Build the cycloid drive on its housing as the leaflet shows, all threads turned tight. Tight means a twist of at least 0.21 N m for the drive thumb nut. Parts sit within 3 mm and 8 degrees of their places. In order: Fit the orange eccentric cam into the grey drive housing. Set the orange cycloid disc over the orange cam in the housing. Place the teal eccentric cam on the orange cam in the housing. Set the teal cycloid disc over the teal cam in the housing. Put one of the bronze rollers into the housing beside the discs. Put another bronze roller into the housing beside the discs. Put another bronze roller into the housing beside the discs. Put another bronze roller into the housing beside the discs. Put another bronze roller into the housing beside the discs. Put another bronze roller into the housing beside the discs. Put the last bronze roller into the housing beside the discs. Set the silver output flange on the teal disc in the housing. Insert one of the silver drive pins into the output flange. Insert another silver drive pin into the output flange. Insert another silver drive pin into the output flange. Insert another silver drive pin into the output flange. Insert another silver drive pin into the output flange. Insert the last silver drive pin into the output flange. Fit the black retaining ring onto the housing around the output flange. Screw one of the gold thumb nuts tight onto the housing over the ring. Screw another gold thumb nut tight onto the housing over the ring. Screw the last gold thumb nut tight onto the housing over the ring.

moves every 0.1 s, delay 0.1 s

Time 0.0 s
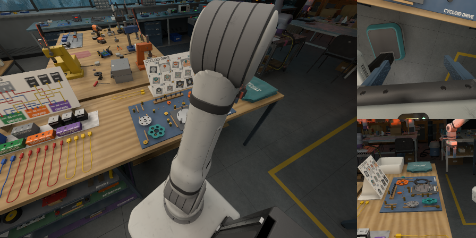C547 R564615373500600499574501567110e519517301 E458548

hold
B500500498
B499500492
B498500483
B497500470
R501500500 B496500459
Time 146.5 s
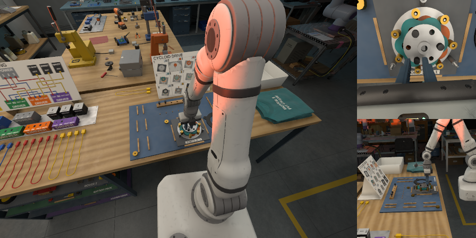C552 R515660358500600500595500530022e525522310 E494552

R479498534499498500500
R472499545500497500500
R469500550500497500500
R468500551500497500500
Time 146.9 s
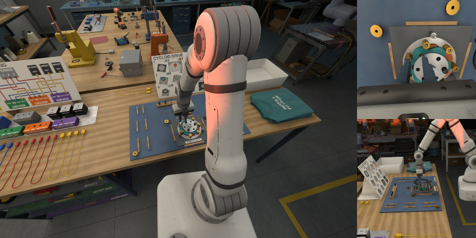C552 R505659373501600500594500533022e521526316 E494552

R468500551500497501500
R468500551501497501500
R468500551501497500500
R468500551501497500500
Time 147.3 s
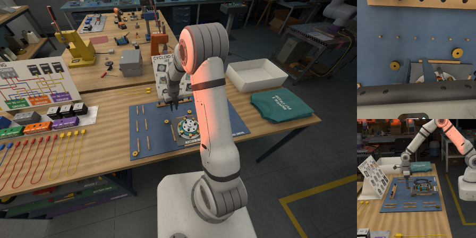C552 R491659395500600499593500537022e514535329 E494552

R469503548500497500500
R473505544500498501500
R480506533501498501500
R487506521
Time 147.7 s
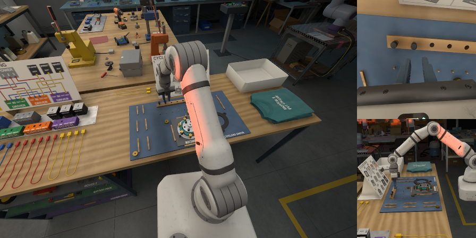C552 R479661415500600499591500541022e507549341 E494552

R494503509
hold
hold
hold
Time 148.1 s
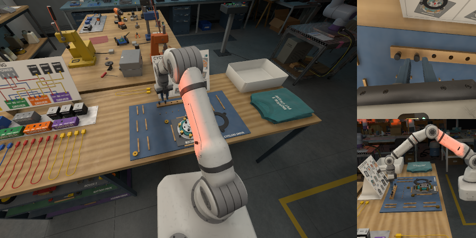C552 R476662419500600500591500541022e505554345 E494552

hold
R500507501
R500513500
R500515500
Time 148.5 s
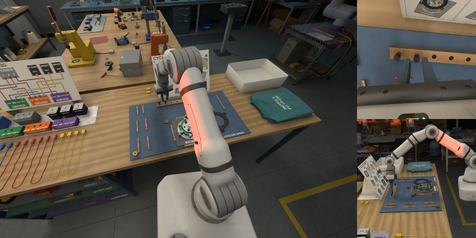C552 R476664419500600500591500541022e505555345 E494552

R500512500
R500507500
hold
hold
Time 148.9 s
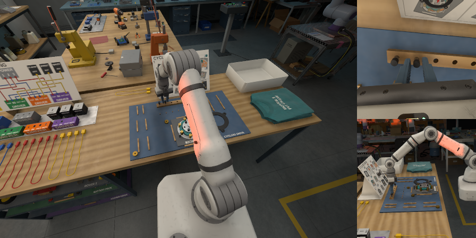C552 R476668419500600500591500541022e504557347 E494552

hold
R500500500500500500478
hold
hold
hold
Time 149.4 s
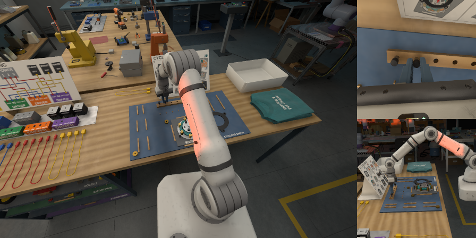C552 R476668419500600500591500541013e504557347 E494552

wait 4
R500495499
R500490499
R501480499
R502474497500499500500
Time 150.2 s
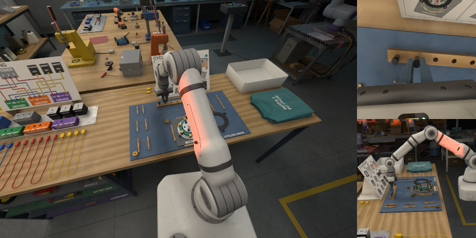C552 R476667419500600500591500541012e504556346 E494552

R507474489500495500500
R512479479500491500500
R520487466499486500500
R526494456499482499500
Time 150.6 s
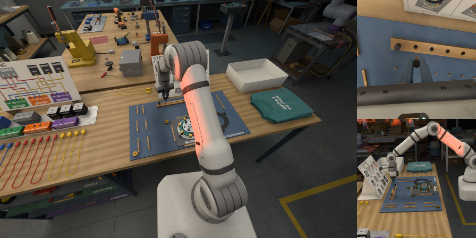C552 R479657414500600500588500548012e507548340 E494552

R529498451500480499500
R530499449500479500500
R530500448499478500500
R530500448499478500500
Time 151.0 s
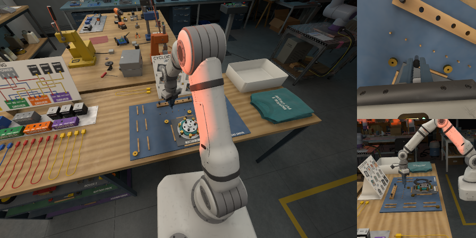C552 R491655394500600500571500571012e514534328 E494552

R530500448500479499500
R529500450500480499500
R524501457499482500500
R519503468499486500500
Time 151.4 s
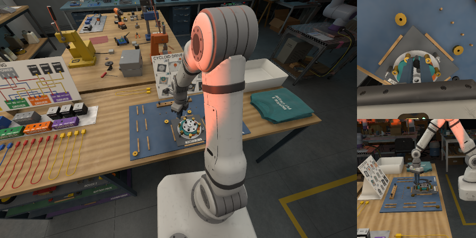C552 R504655372500600500545500589012e521525314 E494552

R511504481500492499500
R505503491500497499500
R501501497500499500500
hold
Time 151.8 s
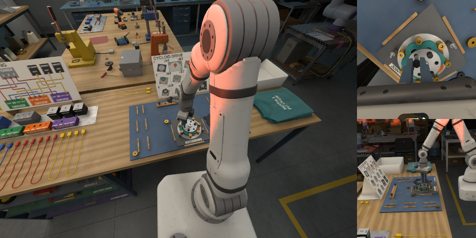C552 R509656363501600500532500595012e523522309 E494552

R500500500
hold
hold
R500501500
R500503500
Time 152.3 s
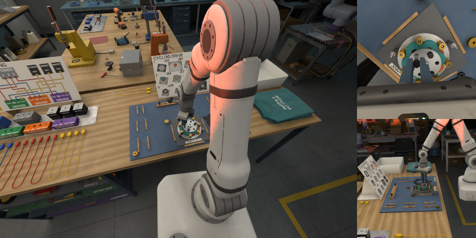C552 R509656362500600500532500595012e523522309 E494552

R500504500
R500504500
R500503500
R500502500
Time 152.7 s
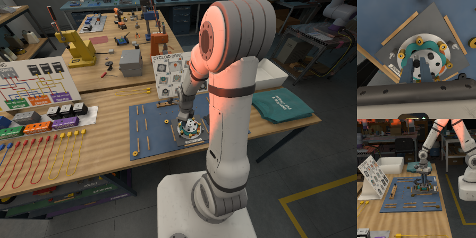C552 R509658362500600499532500595012e523523311 E494552

R500501500
hold
hold
R500504500
R500509500
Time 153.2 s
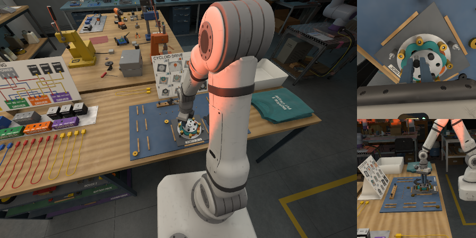C552 R509659362500600500532500595012e523523311 E494552

R500512500
R500512500
R500510500
R500507500
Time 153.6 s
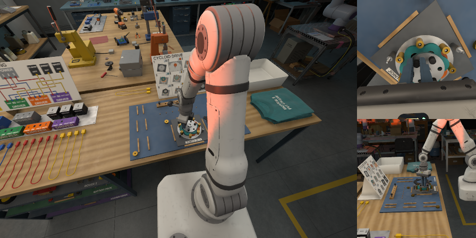C552 R509664362500600499532500595012e522525315 E494552

R500503500
R500502500
hold
hold
R500502500500500500510
